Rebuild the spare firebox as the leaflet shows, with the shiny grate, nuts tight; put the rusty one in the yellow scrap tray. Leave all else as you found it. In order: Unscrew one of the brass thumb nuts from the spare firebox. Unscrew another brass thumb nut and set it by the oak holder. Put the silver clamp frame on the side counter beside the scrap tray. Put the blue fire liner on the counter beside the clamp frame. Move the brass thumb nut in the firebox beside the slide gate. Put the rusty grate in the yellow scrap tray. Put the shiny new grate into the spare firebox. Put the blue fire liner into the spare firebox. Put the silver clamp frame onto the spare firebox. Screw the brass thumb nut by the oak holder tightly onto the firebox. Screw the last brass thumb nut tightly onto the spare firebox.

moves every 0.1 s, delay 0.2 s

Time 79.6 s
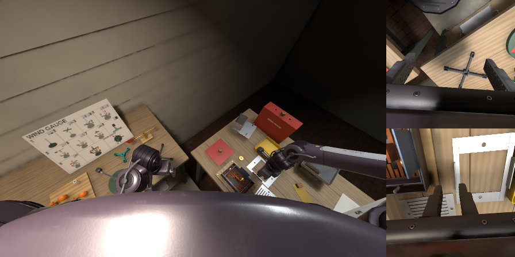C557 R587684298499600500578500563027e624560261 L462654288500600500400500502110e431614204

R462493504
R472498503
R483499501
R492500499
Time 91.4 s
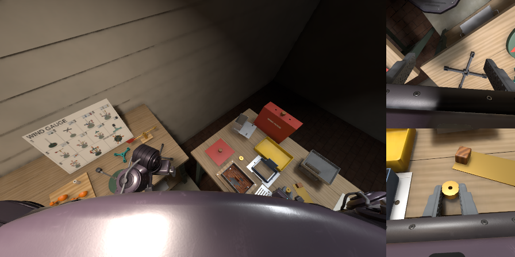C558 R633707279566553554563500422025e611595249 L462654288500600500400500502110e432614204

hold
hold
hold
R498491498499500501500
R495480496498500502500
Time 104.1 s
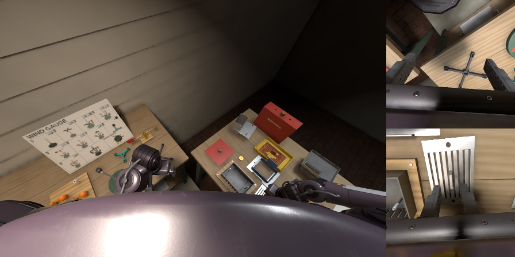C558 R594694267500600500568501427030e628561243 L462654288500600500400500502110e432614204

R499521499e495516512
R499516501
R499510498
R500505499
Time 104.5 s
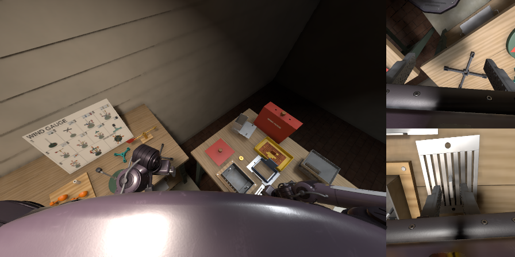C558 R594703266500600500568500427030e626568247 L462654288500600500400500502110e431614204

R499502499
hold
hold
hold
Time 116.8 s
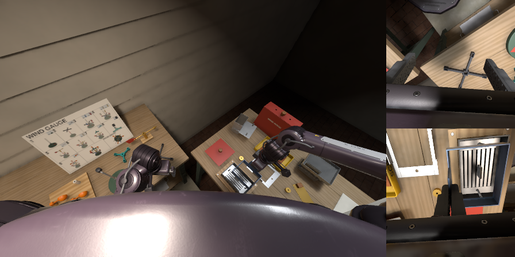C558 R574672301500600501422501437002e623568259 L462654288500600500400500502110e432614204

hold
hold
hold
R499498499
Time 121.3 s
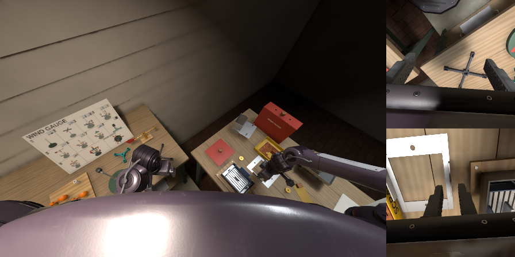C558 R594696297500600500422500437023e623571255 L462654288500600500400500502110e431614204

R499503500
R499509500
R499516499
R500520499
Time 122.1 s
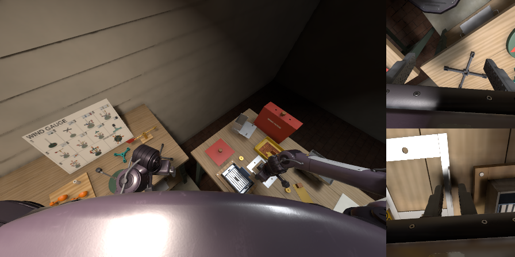C558 R594707297500600500422500437023e620578258 L462654288500600500400500502110e431614203

hold
hold
R499499499500501500500
hold
hold
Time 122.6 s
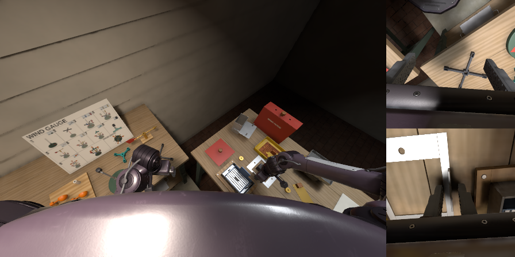C558 R594708298500600500422500437023e619579258 L462654288500600500400500502110e431614203

R499499499500500500477
hold
hold
hold
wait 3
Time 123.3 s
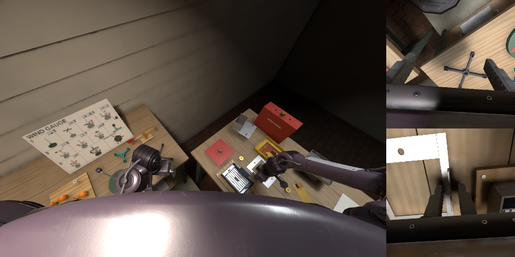C558 R594708297500600500422500438009e619579258 L462654288500600500400500502110e431614204

hold
R499493499
R499485499
R497471500501500499500
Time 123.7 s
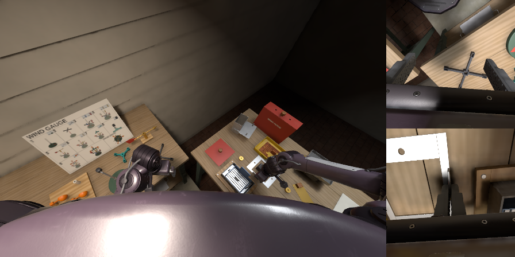C558 R594708297500600499422499438003e619578258 L462654288500600500400500502110e431614204

R493459497
R483452494
R471453490500499500500
R459462488
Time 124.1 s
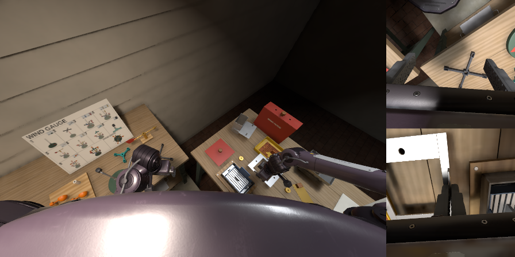C558 R592694297500600500422500438003e624570253 L462654288500600500400500502110e431614203

R451473485
R446483484e493511515
R445490483e489517521
R449495484
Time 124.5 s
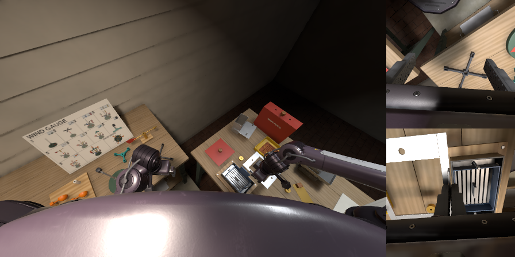C558 R574679291500600500422500437003e624569255 L462654288500600500400500502110e431614204

R456497485
R469497488
R482497493
R491499497
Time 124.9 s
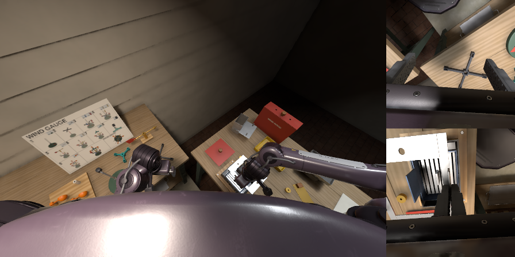C558 R553677285500600500422500437003e618578263 L462654288500600500400500502110e432614203

hold
R500499499
hold
hold
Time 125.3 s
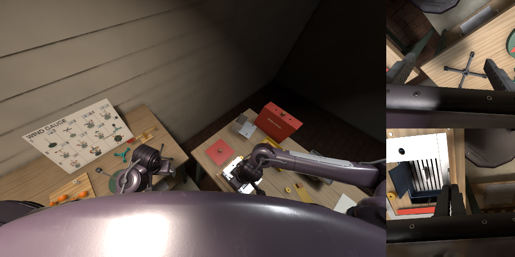C558 R550677284500600500422500437003e617579264 L462654288500600500400500502110e432614204

hold
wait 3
R500505499501500499500
R500512500
R499515499
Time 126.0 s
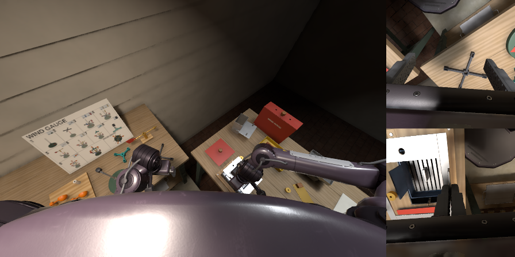C558 R550677284500600500422500437003e617579264 L462654288500600500400500502110e432614204

R499515499
R498514499
R498512498
R498512498
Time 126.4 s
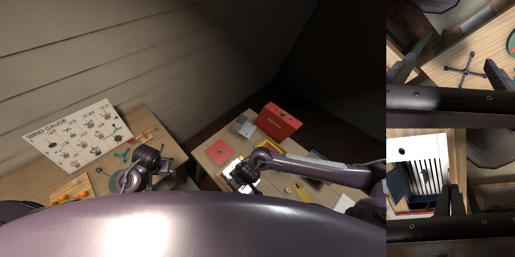C558 R550684284500600500422500437003e615582264 L462654288500600500400500502110e432614204

R499514499
R500515499
R499513499
R499509499
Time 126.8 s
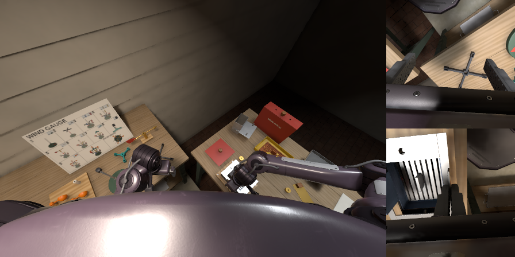C558 R550691283500600500422500437003e614585264 L462654288500600500400500502110e432614204

R500505499
R500502499
hold
hold
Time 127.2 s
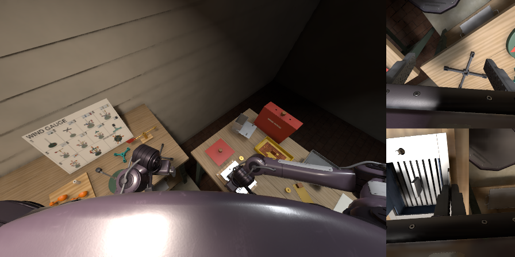C558 R550695283501600500422501437003e613586264 L462654288500600500400500502110e432614204

R499501499500500500521
hold
hold
hold
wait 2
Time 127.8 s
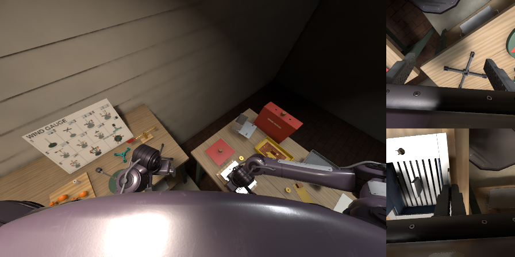C558 R550695284500600500422501437014e613587264 L462654288500600500400500502110e432614204

hold
hold
R500494499
R500486499500498500519
R500476501500491500500e505488504
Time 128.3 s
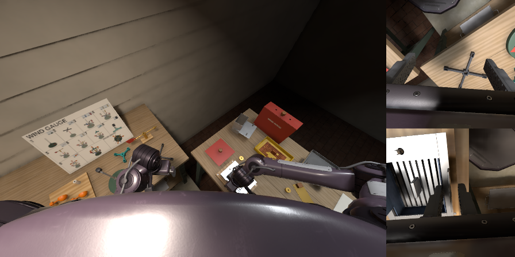C558 R550695283500600500422500437024e613586264 L462654288500600500400500502110e432614204

R502470504500483500500e506484506
R508472514500470500500e507482506
R515478524500458500500e506481507
R519485532500451500500
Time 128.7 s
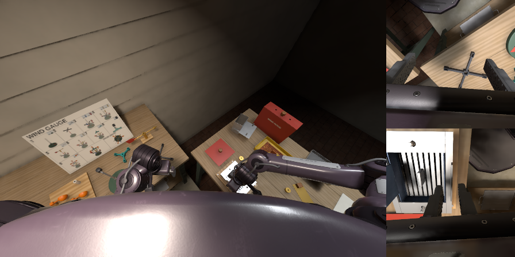C558 R551685285500600500436500423036e616580265 L462654288500600500400500502110e432614204

R521491535500449500500
R522495537500449500500
R522498538500448500500
R522502537500448500500
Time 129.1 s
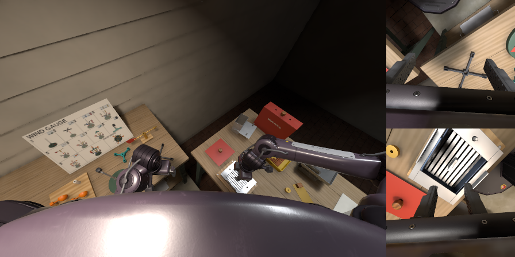C558 R560679300500600500505500400043e618573268 L462654288500600500400500502110e432614204

R522507536501448500500e494494515
R520514533501448500500e490498518
R518520531501448500500e487502519
R513527522501451500500e485506518
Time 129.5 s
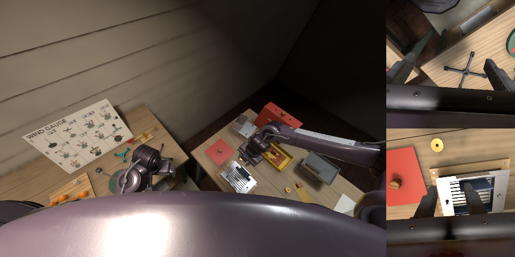C558 R570681316499600500574500433043e615571275 L462654288500600500400500502110e431614203

R508530514501456500500
R503524506500468500500
R500515501500480500500
R500506499501490500500
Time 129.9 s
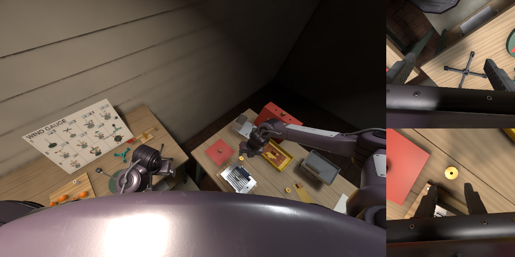C558 R575693325499600500600501496043e608574281 L462654287500600500400500502110e431614203

R499501498
hold
hold
R499504500
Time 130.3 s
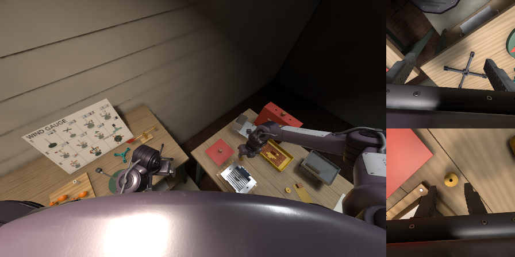C558 R575696325499600500600501509043e608575282 L462654287500600500400500502110e431614203

R499510500
R499516499
R499520499
R499520499500500499500
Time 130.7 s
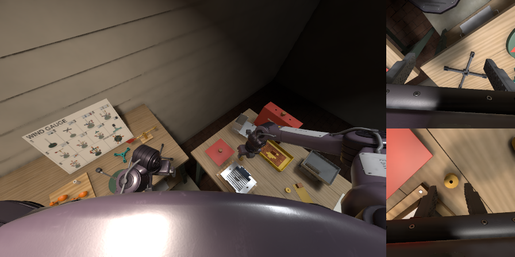C558 R575700326499600500600501509043e606577283 L462654287500600500400500502110e431614203

R500515499
R500510498
R499505499
R499502499
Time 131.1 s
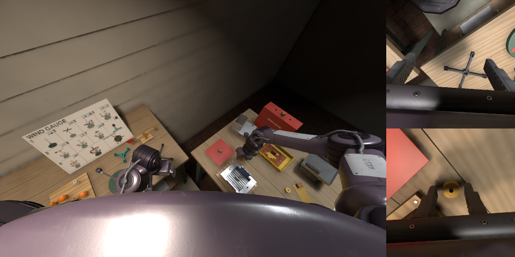C558 R575708325500600500600500509043e602582284 L462654287500600500400500502110e431614203

hold
hold
hold
R499499500500500500473
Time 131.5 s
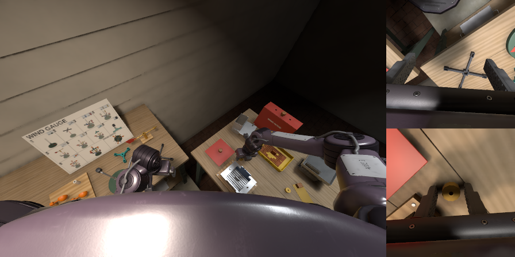C558 R575709325500600500600500509043e601582284 L462654287500600500400500502110e431614203

hold
hold
hold
hold
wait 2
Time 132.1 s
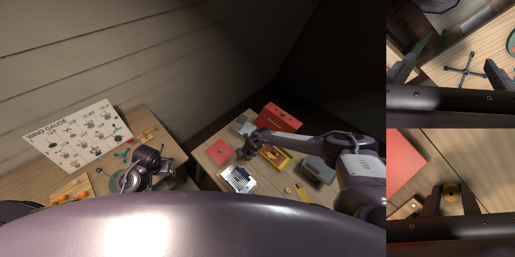C558 R575709326500600500600500509027e601582284 L462654287500600500400500502110e431614203

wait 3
R500493499500493500500
R499486498500485500500
R498476498500473500500
R497467497500461500500
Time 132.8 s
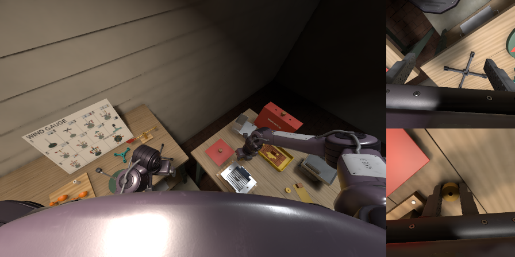C558 R575706325500600500598500520027e603580284 L462654287500600500400500502110e431614203

R493462493500454500500
R488462489500451500500e510468504
R482466484500450500500e507474503
R477471480499450500500e504479503
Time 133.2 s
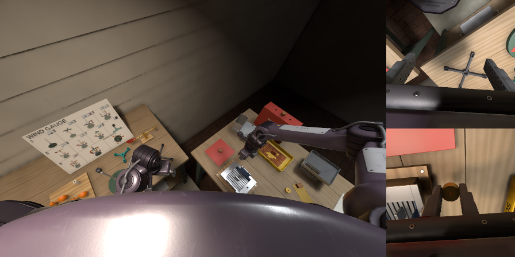C558 R572691323500600500565500576027e608567285 L462654287500600500400500502110e431614203

R473478476499450500500e499484506
R471483475500450500500e498493504
R471489474500452500500e496498505
R473494476500457500500e492499509
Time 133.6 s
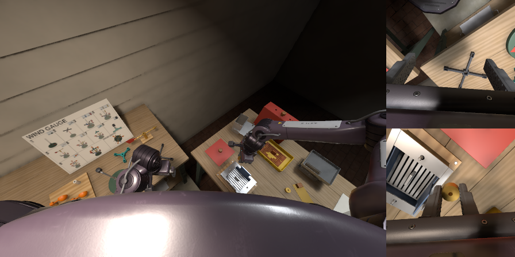C558 R561681313500600500494500600027e609561286 L462654287500600500400500502110e431614203

R479497482500468500500
R487498488499480500500
R494499494499491500500
hold
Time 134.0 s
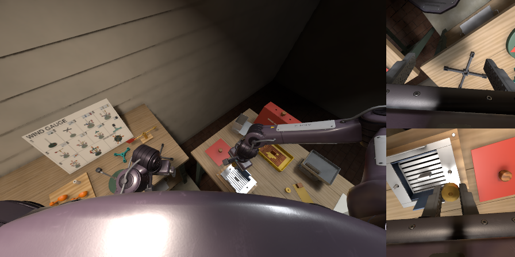C558 R553679305500600500446500584027e606560289 L462654287500600500400500502110e432614203

hold
R500499500501500500500
hold
R499499499500500500500
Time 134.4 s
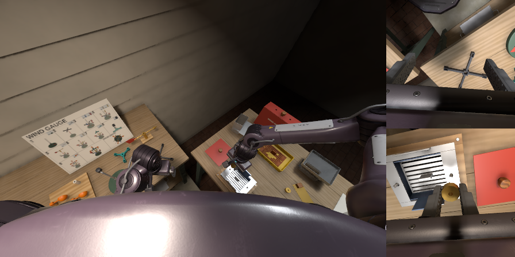C558 R552679305500600500444500583027e606560290 L462654287500600500400500502110e432614203

hold
R499500499
R499505499
R498511499
R498517498
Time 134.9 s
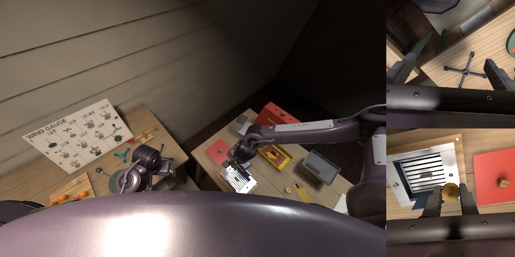C558 R552679305500600500444500583027e606561290 L462654287500600500400500502110e432614203

R499521498
R499519499
R499514499
R500511499
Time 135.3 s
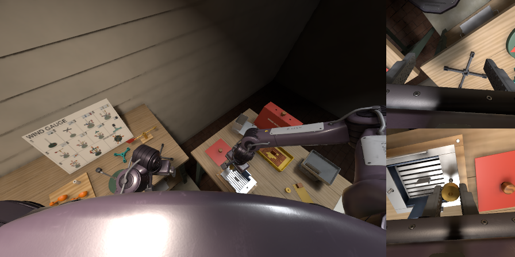C558 R552688305500600499444501583027e603566291 L462654287500600500400500502110e432614203

R500510499
R499508499
R499505499
R499502499
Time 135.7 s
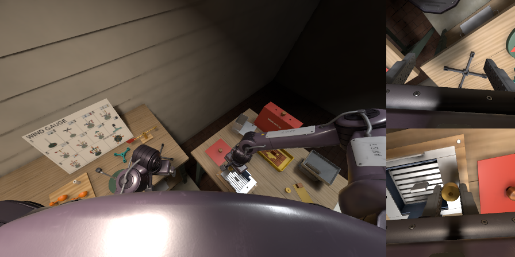C558 R552693305500600500444500583027e601569292 L462654287500600500400500502110e432614203

hold
hold
R499500499500525500500
R499500500500550500500
